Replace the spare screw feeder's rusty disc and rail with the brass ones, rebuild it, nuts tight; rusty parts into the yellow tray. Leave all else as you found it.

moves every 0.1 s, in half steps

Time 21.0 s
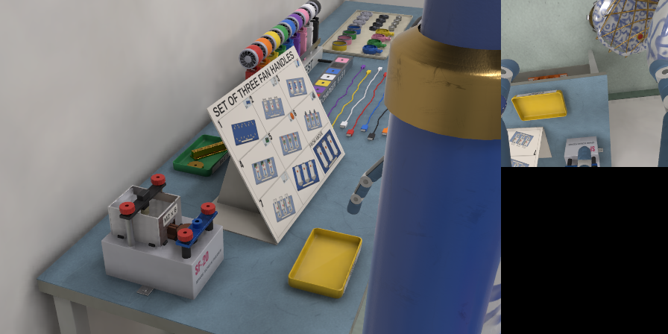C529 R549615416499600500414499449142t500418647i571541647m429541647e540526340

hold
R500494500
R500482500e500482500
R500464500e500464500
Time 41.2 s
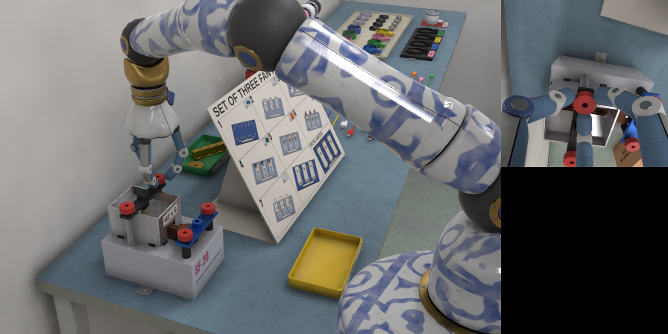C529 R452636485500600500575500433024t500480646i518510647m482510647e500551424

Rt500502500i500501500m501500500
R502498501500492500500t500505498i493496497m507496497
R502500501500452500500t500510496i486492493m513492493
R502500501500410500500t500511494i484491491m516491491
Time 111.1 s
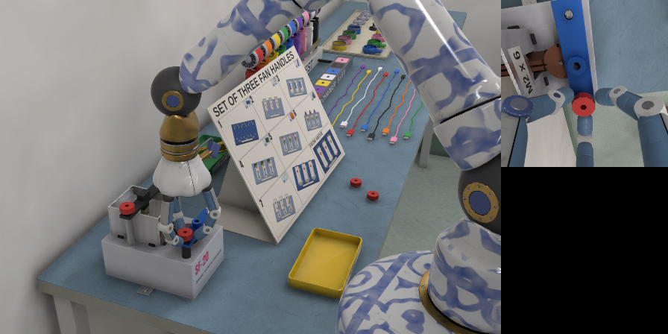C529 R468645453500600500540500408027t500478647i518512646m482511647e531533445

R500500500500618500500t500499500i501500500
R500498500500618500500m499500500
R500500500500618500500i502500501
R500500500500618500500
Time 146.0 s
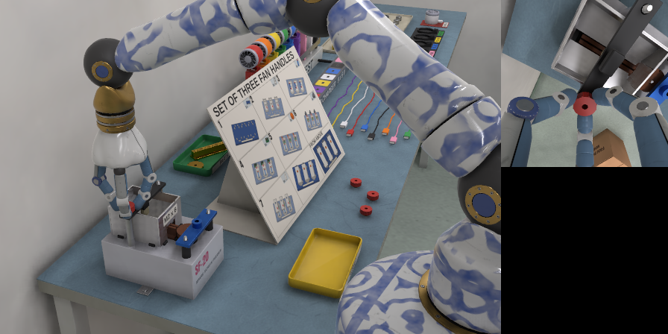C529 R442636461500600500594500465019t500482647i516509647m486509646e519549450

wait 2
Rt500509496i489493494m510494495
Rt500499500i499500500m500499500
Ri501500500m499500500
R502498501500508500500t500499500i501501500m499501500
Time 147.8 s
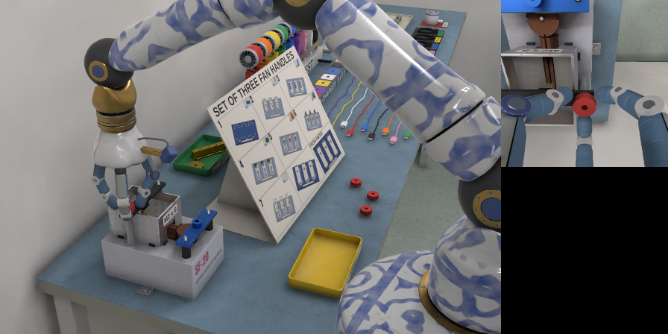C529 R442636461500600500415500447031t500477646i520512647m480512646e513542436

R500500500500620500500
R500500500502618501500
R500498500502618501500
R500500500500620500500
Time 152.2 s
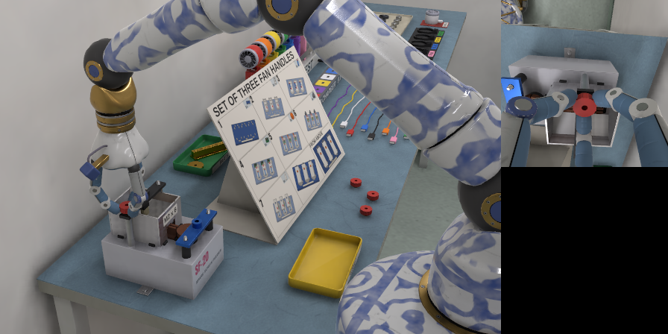C529 R442636460500600500426500567020t500483646i514510647m484508646e509541428

R500498500498382499500i483486489m518493491
R500498500500382500500
R501498498500380500500
R501498498500380500500
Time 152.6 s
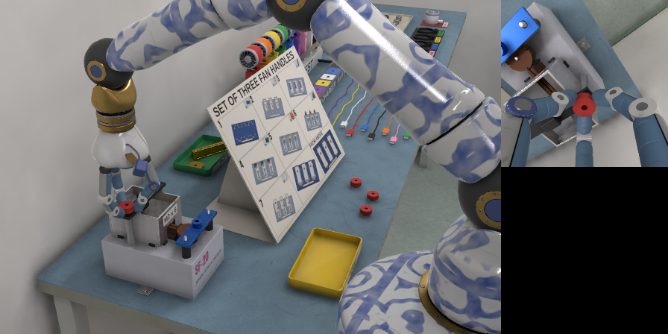C529 R442636461500600500401500488020t500482646i515509647m484509646e512542434

R500498500499382497500
R501498498498382499500
R501498498500380500500
R501498498500380500500
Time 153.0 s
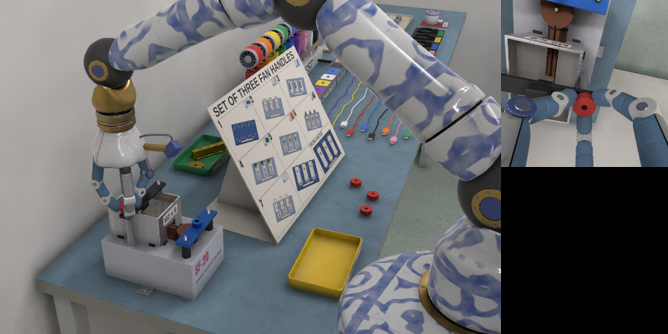C529 R442636461500600500444500417020t500482646i515509647m484509646e514543439

R501498498500382500500
R500496500498382499500
R500496500500380500500
R501498498500380500500
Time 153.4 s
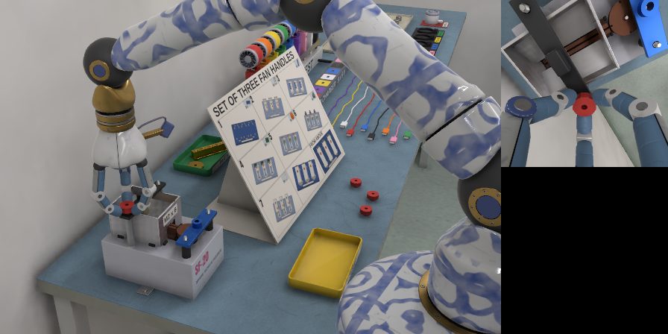C529 R442636461500600500526500403020t500482646i515509647m485509646e516545444

R501496498500382500500e513514530
R501498498500382500500t499515493i481488488m516494491
R500496500500388500500
R500496500500428500500
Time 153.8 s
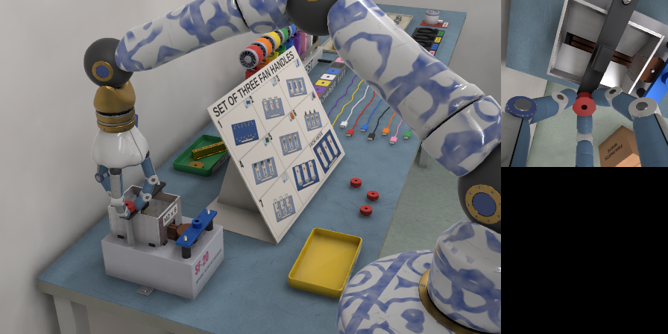C529 R442636461500600500589500455020t500482646i515509647m485509646e519548449

R500498500500472500500
hold
R501496498
Rt499511495i486491492m512495494
Rt500504499i495497498m504498499
Rt500499500i501500500m499500500
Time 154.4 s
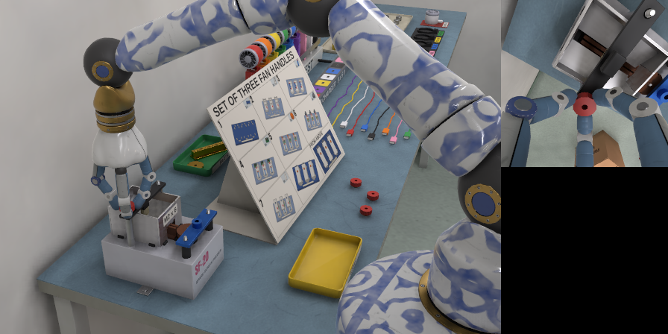C529 R442636461500600501594500466020t500482646i516510647m485509646e519549450

Rt500499500i501500500m499501500
R500498500500508500500t500498499i501501499m498501499
R500500500500548500500t500498499i501501499m498501499
R500500500500590500500m498501500
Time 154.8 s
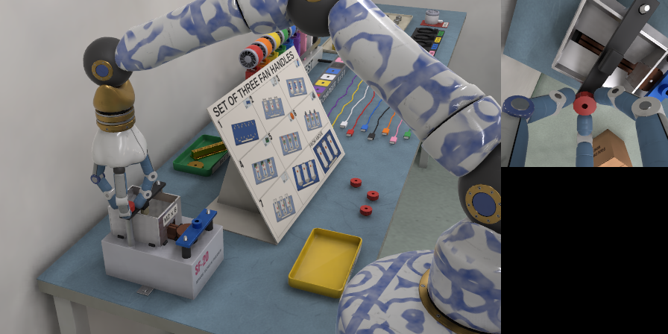C529 R442636461500600500589500454025t500479646i518511647m483510646e519548449

R503500499500614500500i501501500
R502500501500618500500i502501500
R500500500500620500500t500499500
R500500500500620500500
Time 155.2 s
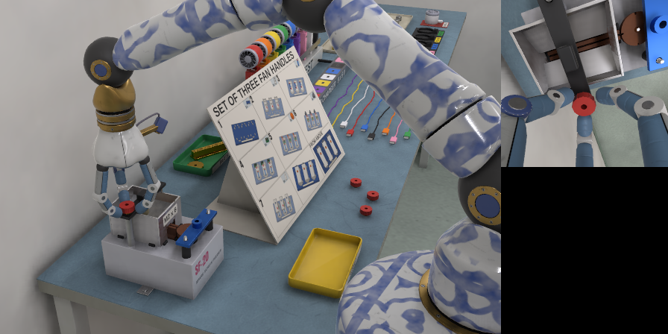C529 R442636461500600500526500403028t500478646i519512647m481511646e517545445

R500498500502618501500m499501500
R500498500502618501500t500499501
R500500500500620500500
R500500500500620500500
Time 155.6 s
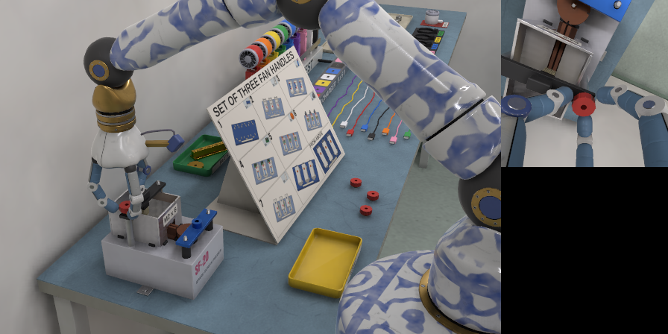C529 R442636461500600500444500417030t500477647i520512647m481512646e514543439

R500498500500618500500
R501500498500618500500
R500500500502620501500
R500500500502620501500
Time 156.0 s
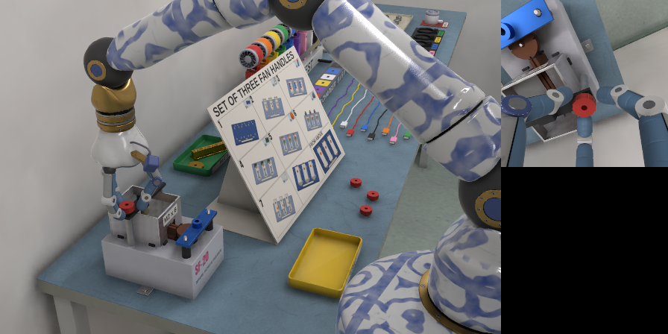C529 R442636460500600500401500489030t500477647i520512647m480512646e512542434

R500498500500618500500
R502500501500618500500i500499500
R502500501502618501500
R500498500502620501500
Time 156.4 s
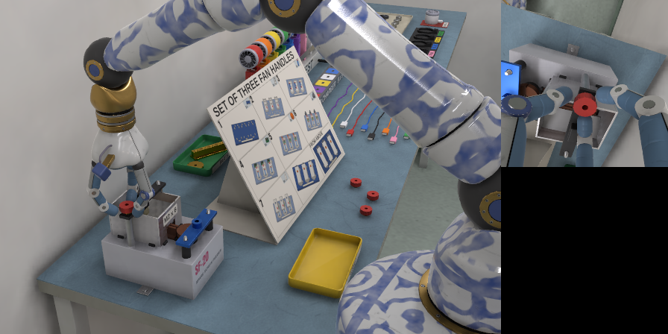C529 R442636461500600500426500567030t500477647i520512647m480512646e509541428

R500498500500620500500
R500500500500618500500
R500500500502618501500
R500500500502620501500
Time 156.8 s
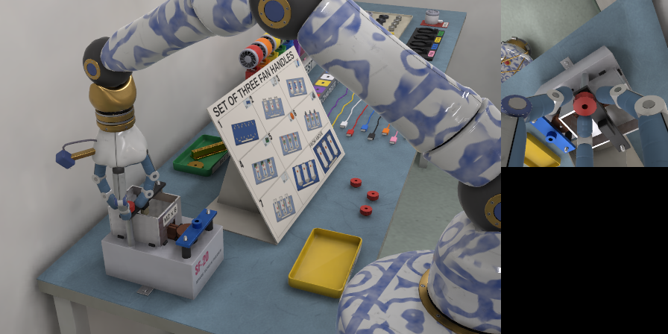C529 R442636460500600500503500600030t500477647i520511647m480512646e506542423

R500500500502620501500
R500500500502618501500
R501500498502618501500
R501500498502618501500
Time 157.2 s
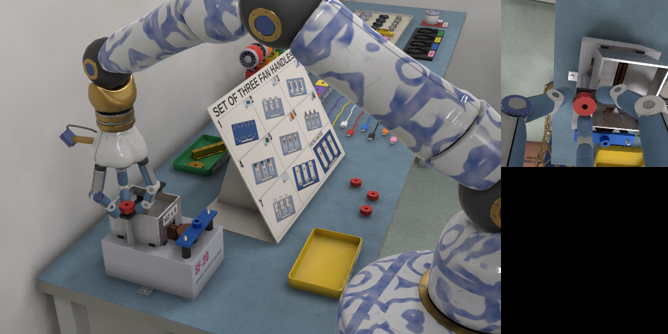C529 R442636460500600500577500563030t500477647i520511647m480512646e504543418

R500500500502620501500
R500500500502620501500
R500500500502618501500
R500500500500610500500
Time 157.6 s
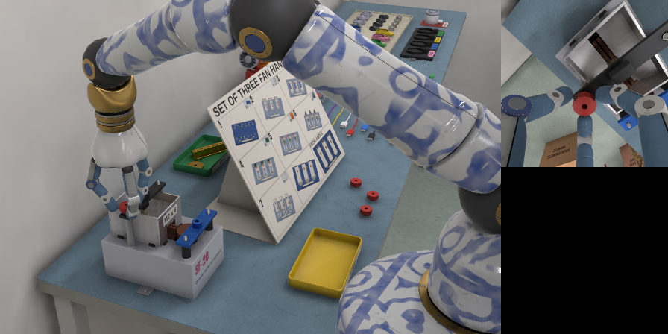C529 R442636460500600500599500483030t500477647i520511647m480512646e501545413

R500498500500572500500
hold
hold
R502500501500500500500
hold
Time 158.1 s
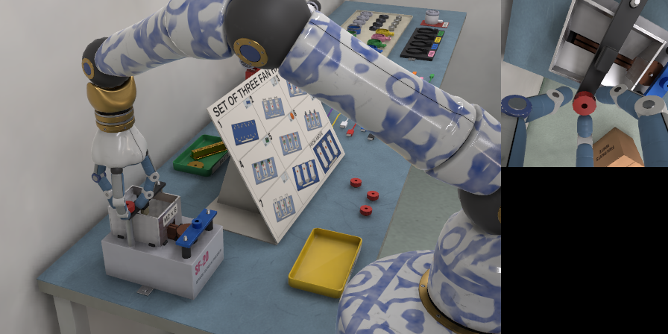C529 R442636460500600500588500453030t500477647i520511647m480512646e500546411

Rt500503500i498499500m501499501
Rt500506500i496498500m503498501
Ri496498500
Ri496498500m505497500
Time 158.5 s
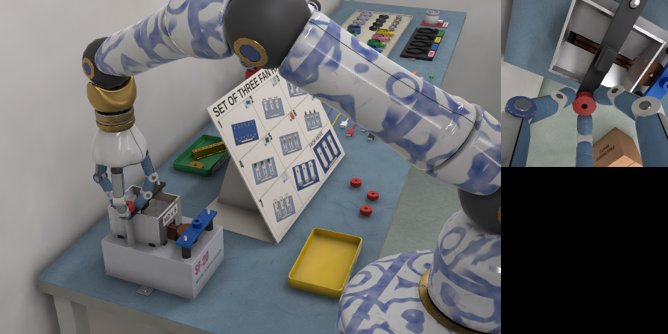C529 R442636460500600500588500453024t500480647i517510647m483510647e500546411

R501500498500498500500t500500499i499500500m505497500
Rt500502499i499499499m502499499
R500500500500492500500t500508497i492495496m507496496
R500500500500454500500t500514494i485492492m513492492
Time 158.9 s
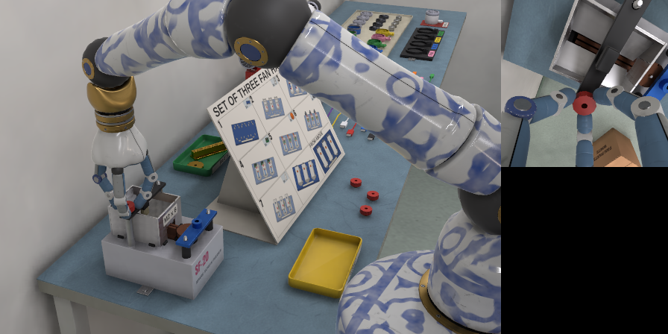C529 R442636460500600500591500458021t500481647i517510647m485509647e500546411

R500500500500410500500t500517492i481489489m517490489
R500498500498386499500i482489490
R500498500498382499500t500515493i483488490m518491490
R500498500498380499500
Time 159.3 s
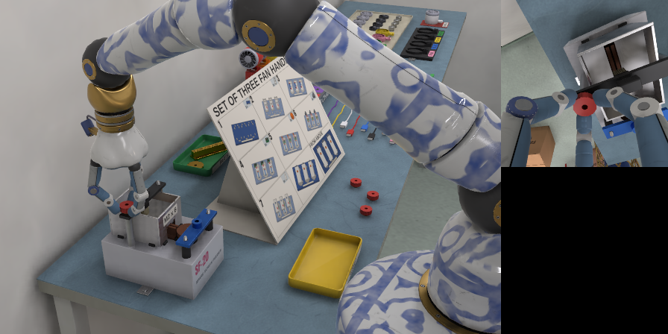C529 R442636460500600500597500526020t500482646i515510646m485508646e502544416

R501498498498380499500
R500498500498382499500
R500498500498382499500
R500498500500380500500
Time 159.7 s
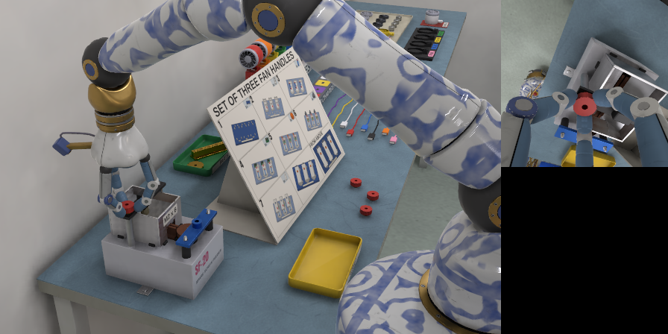C529 R442636460500600500544500590020t500483646i515510646m485509646e505542421

R500498500498380499500
R500498500498380499500
R500498500498382499500
R500498500498382499500i484487490
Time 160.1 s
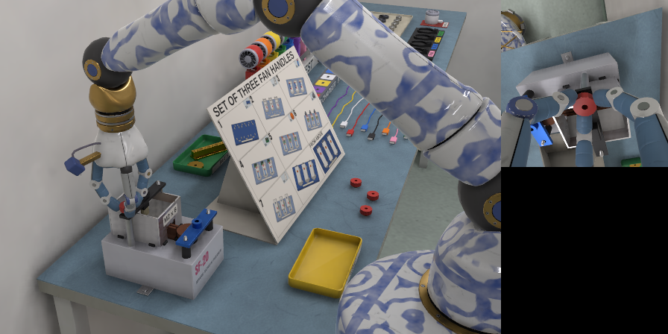C529 R442636461500600500451500587020t500483646i515510646m485509646e508541426

R500498500498380499500
R500498500498380499500
R501498498498382499500
R501498498498382499500
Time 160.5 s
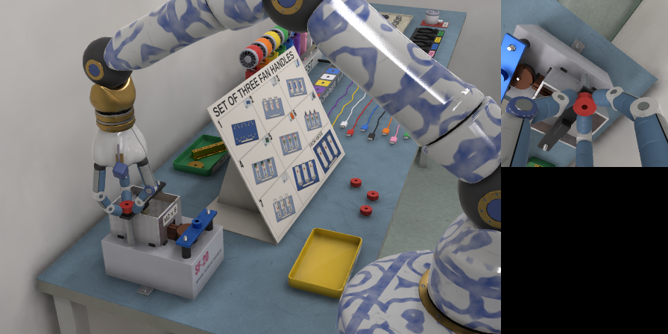C529 R442636461500600500402500520020t500483646i515509646m484509646e510541431

R501498498498380499500
R501498498500380500500
R501498498500380500500
R501498498498380499500
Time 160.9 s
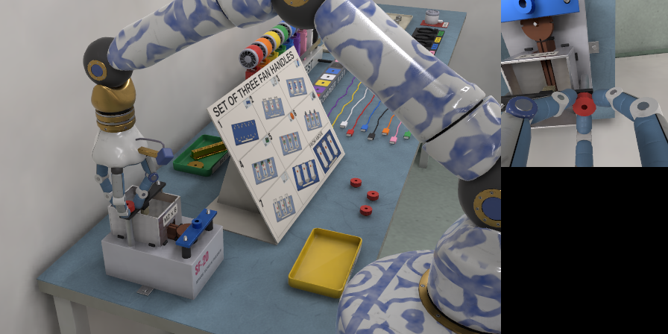C529 R442636461500600501421500439020t500482647i515509646m484508646e513542436

R500498500498382499500i485487490m519492489
R501498498498382499500
R501498498500380500500
R501498498500380500500
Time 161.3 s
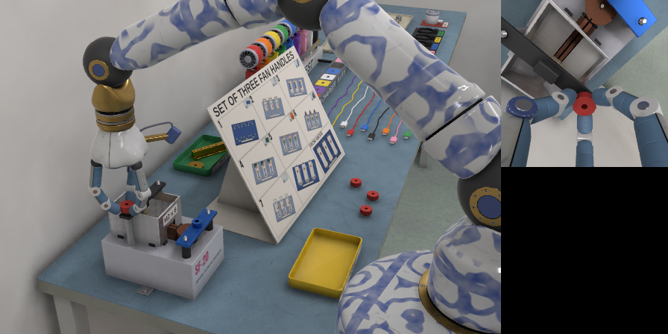C529 R442636461500600500494500400020t500482647i516509646m485509646e515544441

R501498498500382500500
R500498500498382499500e513516530
R500496500498380499500
R502498501500380500500m517491490
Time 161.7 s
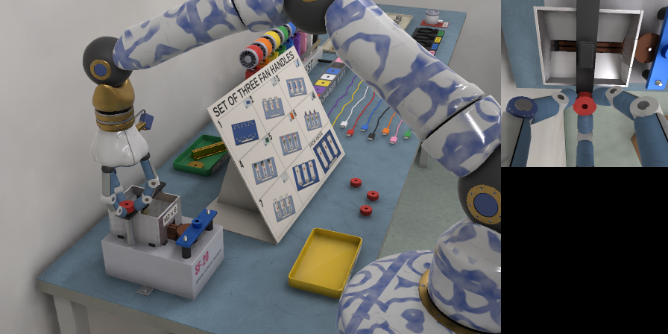C529 R442636461500600500572500430020t500482647i516508646m486509646e517547447

R502498501500388500500
R500496500500428500500
hold
hold
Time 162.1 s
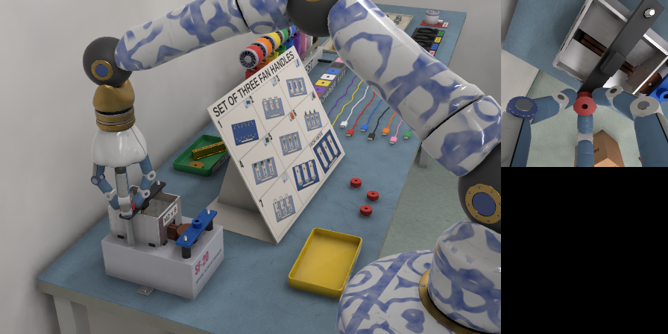C529 R442636461500600500594500466020t500482647i516508646m486509646e519548450

hold
Rt500508497i491494496m509495496
Rt500499500i499500500m500499500
Ri501500500m499500500
R502498501500508500500t500498500i501500500m499501500
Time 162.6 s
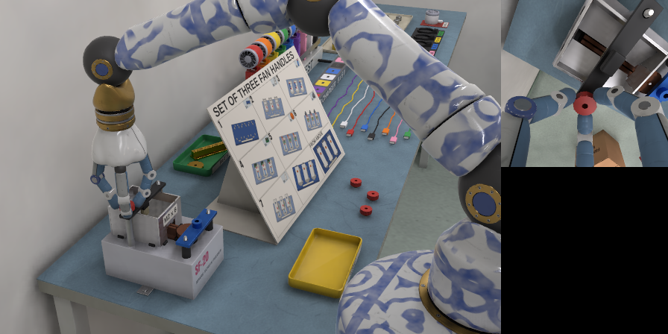C529 R442635461500600500594500465024t500481647i518510647m484510647e519548450

R502500501500546500500t500498499i502500499m499501499
R501500498500590500500t500497499i502501499m498501499
R501500498500612500500
R500500500500618500500t500498500
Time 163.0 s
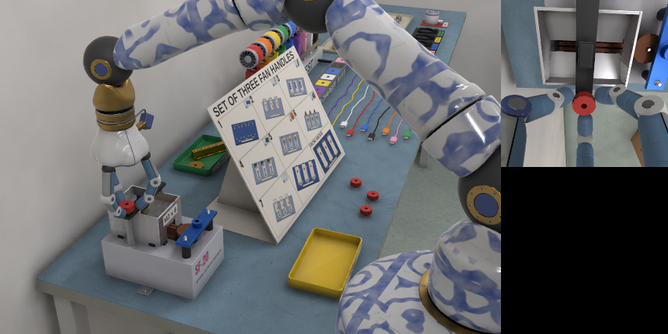C529 R442636461500600500556500417028t500478646i519510646m482511646e518546447

R500500500500618500500m499500500
R500500500500618500500i500501501
R500500500502618501500m499500501
R500498500502618501500
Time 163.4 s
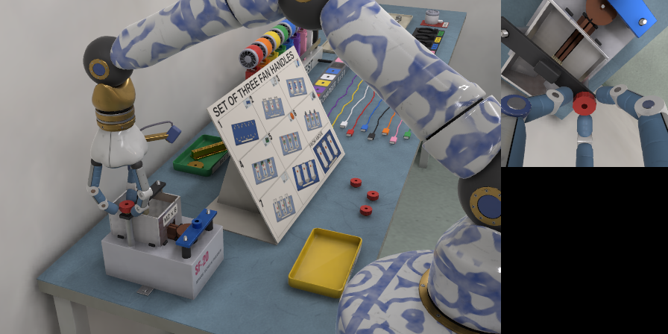C529 R442636461500600500474500403030t500477646i520511647m481511646e515544442

R501500498500618500500
R500500500500618500500
R500500500500618500500
R500498500500618500500
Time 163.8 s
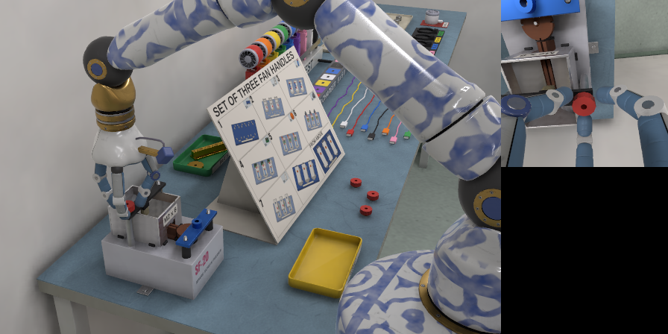C529 R442636460500600500410500456030t500477646i520511647m480511647e513542436

R500498500502618501500
R500500500502618501500
R501500498500618500500
R502500501500618500500
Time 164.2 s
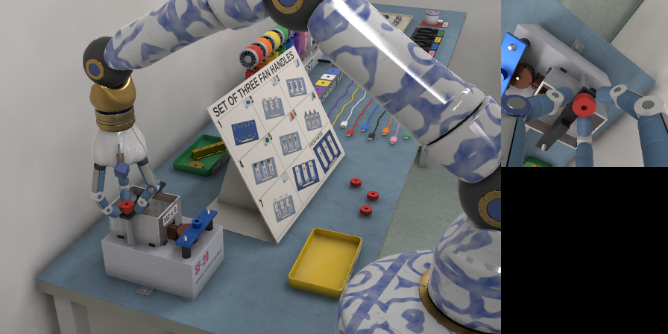C529 R442636460500600500408500538030t500477646i520511647m480511647e510541431

R502498501502618501500
R500498500502618501500
R500500500502618501500
R500502500500618500500
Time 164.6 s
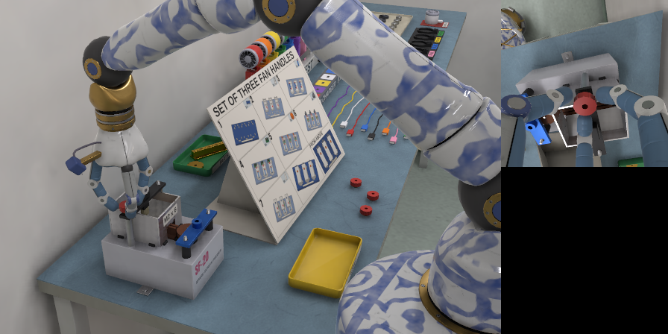C529 R442636460500600500468500595030t500477646i520511647m480511647e508541426

R500500500502618501500
R500498500502618501500
R500498500502618501500
R500500500502618501500e492504482
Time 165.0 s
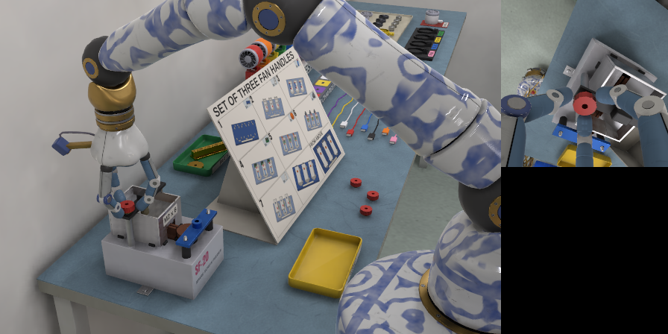C529 R442636460500600500550500587030t500477646i520511647m480511647e505542421

R500500500502618501500
R503500499502618501500
R501500498502618501500
R500500500502618501500
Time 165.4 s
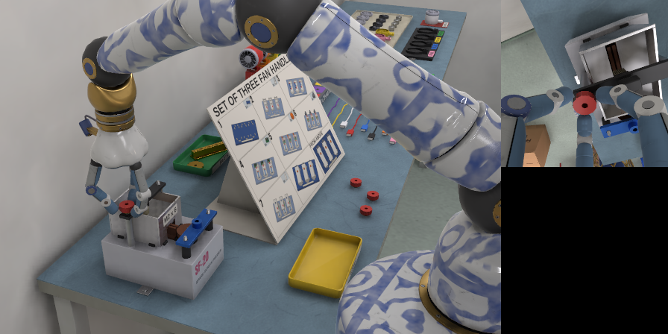C529 R442636460500600500598500519030t500477646i520511647m480511647e503543416

R500500500501618503500
R500500500501610503500
R500500500500570500500
R500498500501528498500
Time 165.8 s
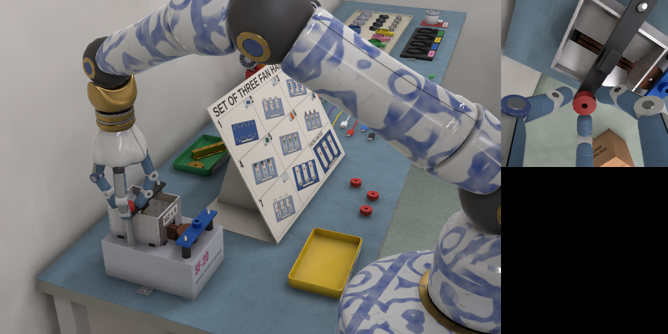C529 R442636460500600500591500458030t500477646i520511647m480511647e501545412

hold
hold
Rt500502501i497498500m503498500
Rt500504501i495497500m505497500
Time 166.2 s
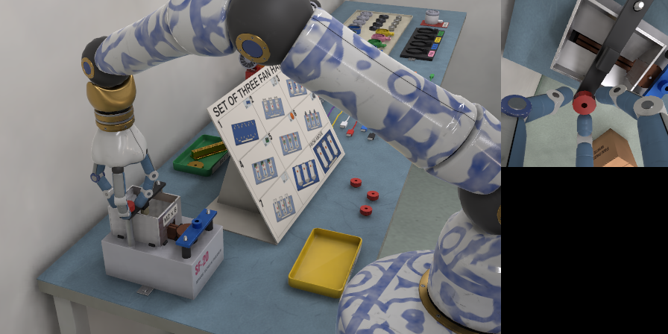C529 R442636460500600500590500457029t500477646i519511647m481511647e500545412

Rt500505500
R500498500500498500500t500506500m505497500
Rt500504498i496497498m504498498
R500500500500492500500t500508496i489493494m510494494
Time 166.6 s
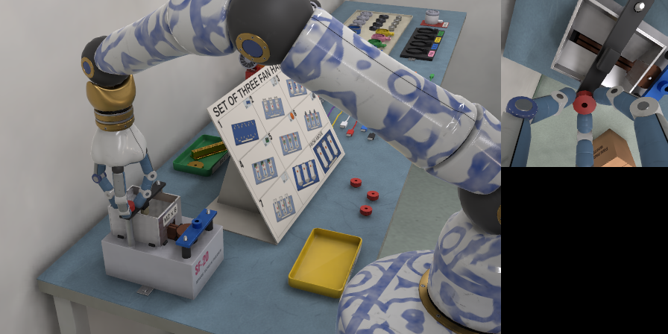C529 R442636460500600500591500458022t500481647i517510647m484509647e501545412

R502500501500454500500t500511495i485491492m514492492
R500500500498410499500t500511495m513492493
R500498500498386499500m514493493
R500498500498382499500t500512494i485490491m516492491
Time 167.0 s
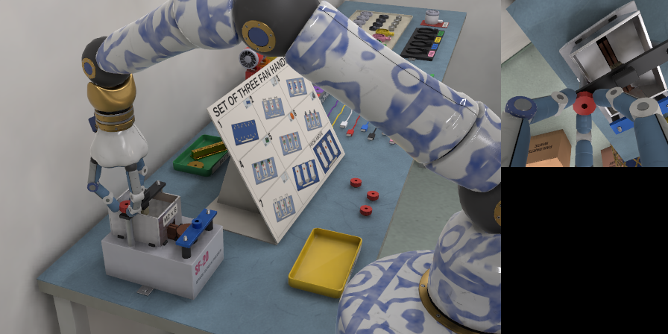C529 R442636460500600500598500520020t500482647i515510647m485508647e502544415

R500498500498382499500t500513494i483488490m518491490
R500498500498380499500t500514493m519491489
R500498500498380499500
R501498498498380499500
